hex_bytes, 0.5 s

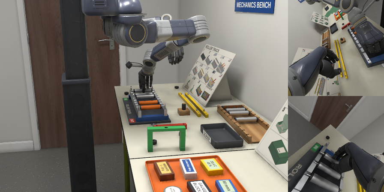R -13 437 1649, -3 99 15, -18 -15 97, 15, tips 15 31 125, 21 61 125, 4 60 125, -13 59 122, -28 57 109. L 146 308 1739, 0 100 0, -31 0 95, 26, tips 15 -26 125, 21 -67 126, 4 -67 125, -13 -68 122, -27 -69 109. Base. Camera 511, 0 28 96, 100 2 0

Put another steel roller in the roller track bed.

8077EC899800800800FF4800800800800800800800800800800800800800800800800800800800800800BB5800800800800800800800800800800800800800800800800800800
